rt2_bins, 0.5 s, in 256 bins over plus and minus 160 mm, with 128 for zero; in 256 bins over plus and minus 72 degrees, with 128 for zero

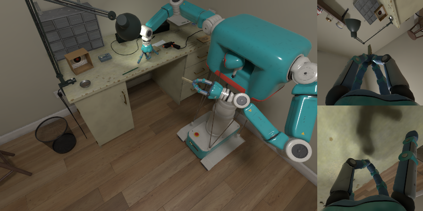R 322 -574 781, -3 0 -100, -1 100 0, 0, tips 0 -10 121, 90 0 114, 0 -1 119, -86 0 117. L 401 -15 994, 48 -87 7, -4 -10 -99, 3, tips 0 8 123, 5 0 122, 0 -9 123, -5 0 123. Camera 881 372 1540, -37 -52 -77, -82 57 1

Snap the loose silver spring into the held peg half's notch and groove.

0 106 162 137 133 146 135 255 128 130 127 129 128 127 128 126 126 126 128 126 128 128 128 128 128 128 255 127 128 128 128 128 128 128 128 128 128 128 128
